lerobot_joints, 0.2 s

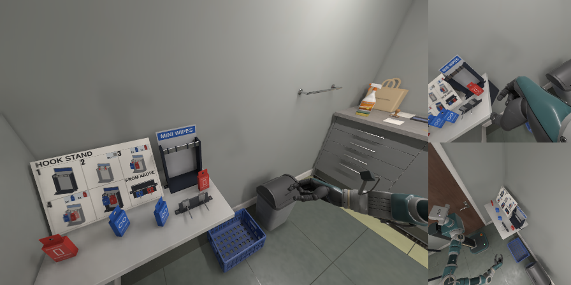R joints 35 116 -83 101 -145 -46 -51, 361 -461 178, 38 86 -35, 89 -44 -12, 16, tips 15 25 124, 15 69 125, 6 43 74, -10 40 66, -22 39 60. Torso joints 685. Base. Head -24 30. Camera 133 -43 611, 79 -35 -50, -41 -91 0
{"j1.pos": 35.4, "j2.pos": 116.0, "j3.pos": -83.4, "j4.pos": 101.0, "j5.pos": -145.3, "j6.pos": -46.1, "j7.pos": -51.4, "grip.pos": 17, "thumb_x.pos": 15.2, "thumb_y.pos": 24.6, "thumb_z.pos": 124.3, "index_x.pos": 15.4, "index_y.pos": 68.9, "index_z.pos": 125.1, "middle_x.pos": 6.3, "middle_y.pos": 43.2, "middle_z.pos": 73.6, "ring_x.pos": -9.8, "ring_y.pos": 40.5, "ring_z.pos": 65.9, "little_x.pos": -21.5, "little_y.pos": 39.3, "little_z.pos": 59.7, "t1.pos": 685.1, "forward.pos": 0.0, "left.pos": 0.0, "turn_left.pos": 0.0, "pan.pos": -24.0, "tilt.pos": 30.1}

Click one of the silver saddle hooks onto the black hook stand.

{"j1.pos": 35.1, "j2.pos": 116.4, "j3.pos": -83.0, "j4.pos": 101.2, "j5.pos": -145.3, "j6.pos": -46.2, "j7.pos": -51.1, "grip.pos": 17, "thumb_x.pos": 15.3, "thumb_y.pos": 24.7, "thumb_z.pos": 124.3, "index_x.pos": 15.1, "index_y.pos": 68.8, "index_z.pos": 124.9, "middle_x.pos": 6.2, "middle_y.pos": 43.3, "middle_z.pos": 73.8, "ring_x.pos": -9.8, "ring_y.pos": 40.1, "ring_z.pos": 65.5, "little_x.pos": -21.3, "little_y.pos": 39.3, "little_z.pos": 59.8, "t1.pos": 666.9, "forward.pos": 0.0, "left.pos": 0.0, "turn_left.pos": 0.0, "pan.pos": -24.0, "tilt.pos": 30.2}
